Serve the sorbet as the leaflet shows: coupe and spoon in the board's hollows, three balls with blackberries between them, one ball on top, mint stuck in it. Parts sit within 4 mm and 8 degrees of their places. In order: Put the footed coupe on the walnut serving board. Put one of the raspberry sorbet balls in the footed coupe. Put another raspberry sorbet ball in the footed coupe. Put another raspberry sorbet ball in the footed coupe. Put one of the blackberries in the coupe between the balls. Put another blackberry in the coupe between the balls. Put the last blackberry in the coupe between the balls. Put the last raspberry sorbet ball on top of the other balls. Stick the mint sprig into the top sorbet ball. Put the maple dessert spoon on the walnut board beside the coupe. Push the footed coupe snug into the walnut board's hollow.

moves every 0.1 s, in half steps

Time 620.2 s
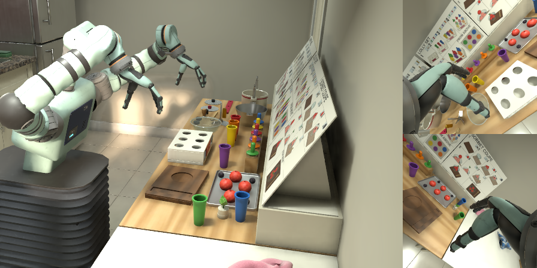C521 R462595545500600500598500481081t513490603i518589604m503590605e388588509 L492608662500600500402500518081t513510603i518411604m503410605e452594733

R498496500 L498498500m500501500
L503504510501494504500t500494501i500506501m500506500
L513516522501484508500t500489501i500511501m500512500
L523528535502474514500t500489501i500512501m500512500
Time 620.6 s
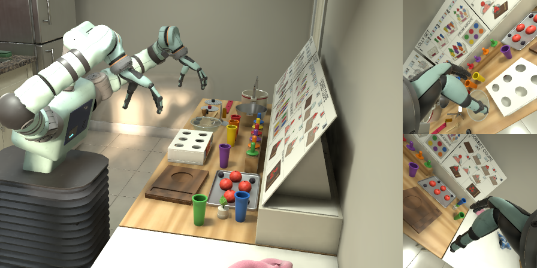C521 R462595545500600501598500481081t513490603i518589604m503590605e388588509 L494611666496600500401496510072t513503605i518419606m503419605e452594734

R498498502 L532538546501466520500t500488500i500511500m500512500
L540546557499460524500t500489500i500511500m500512500
L543552563498456527500t500488500i500511500m500512500
L543554567495454525500t500487500i500511500m500512500
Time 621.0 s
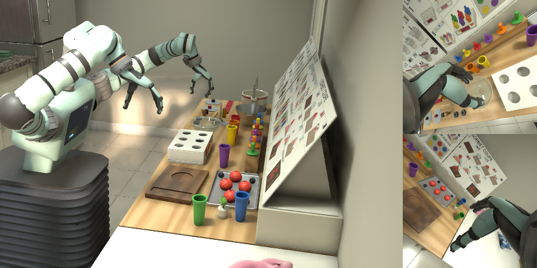C521 R462595545500600501598500481081t513490603i518589604m503590605e388588509 L503622678477597494405476479045t513490605i518433606m503433605e452596735

L544554569493452525500t500489500i500512500m500512500
L544556569491452525500t500490500i500506500m500505500
L546556569489452524500t500497500i500506500m500505500
L543558567487454522500t500497500
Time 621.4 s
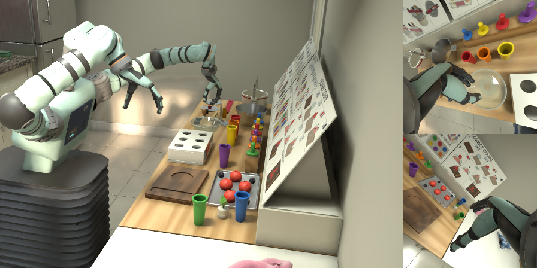C521 R462595545500600500598500481081t513490603i518589604m503590605e388588509 L513635692463590475425456451026t513480605i518442606m503441605e452600736

L541558565485456520500t500497499i500505499
L534552560486460516500t501488497i500509498m500505499
L529546551487466512500t500499500i500499500m500501500
L519542534491476507500i500497501
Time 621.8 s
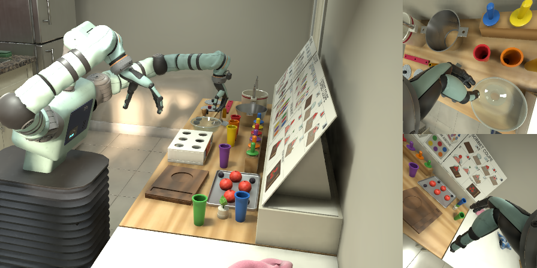C521 R462595545500600500598500481081t513490603i518589604m503590605e388588509 L521646704462581455448441438016t513474604i518446605m504445605e454606736

L508538517494486503500
L503526508498494500500m500499500
hold
hold
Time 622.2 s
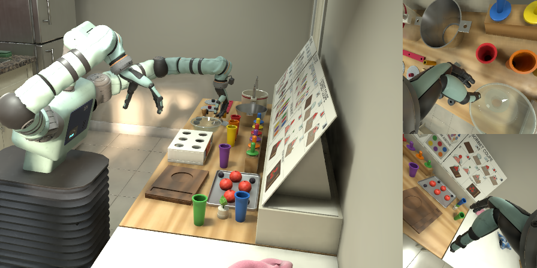C521 R462595545500600500598500481081t513490603i518589604m503590605e388588509 L522651706463580452451440437022t513478604i518443606m503444605e455609736

hold
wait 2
L496494499
hold
hold
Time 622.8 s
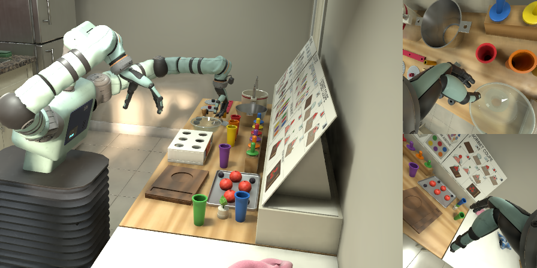C521 R462595545500600500598500481081t513490603i518589604m503590605e388588509 L522651705463580453451440437022t513478605i518443606m503444605e455608737

hold
L489512495
L485526492
L487528492
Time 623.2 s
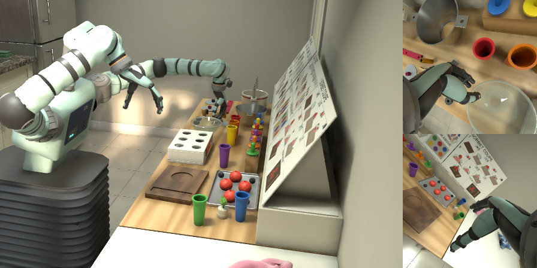C521 R462595545500600500598500481081t513490603i518589604m503590605e388588509 L520655704463580453451440437022t513478605i518443606m503444605e454610738

L489526491
L491520493
L491514495
L494506497
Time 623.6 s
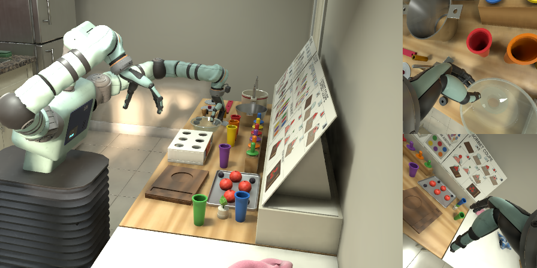C521 R462595545500600500598500481081t513490603i518589604m503590605e388588509 L518660703463580453451440437022t513478605i518443606m503444605e453611739

hold
hold
Lt500497500i500505500m500503500
Lt500495500i500507500m500505500
Lt500495500i500507499
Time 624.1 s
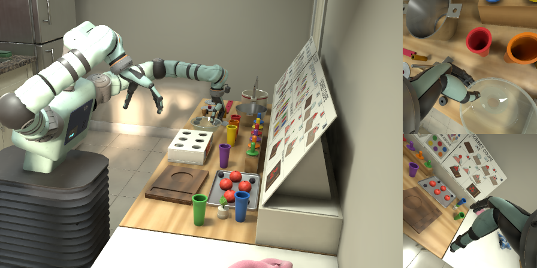C521 R462595545500600500598500481081t513490603i518589604m503590605e388588509 L518660703463580453451440437015t513475605i518448606m503447605e453611739

Lt500495500i500507499m500505500
Lt500495500i500506500m500505500
Lm500505500
Lt500495500i500505500m500505500
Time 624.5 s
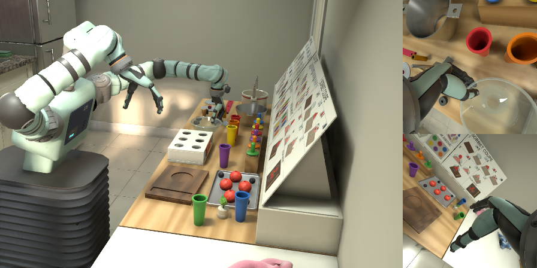C521 R462595545500600500598500481081t513490603i518589604m503590605e388588509 L518660703463580453451440437005t513470605i518454606m503452605e453611739

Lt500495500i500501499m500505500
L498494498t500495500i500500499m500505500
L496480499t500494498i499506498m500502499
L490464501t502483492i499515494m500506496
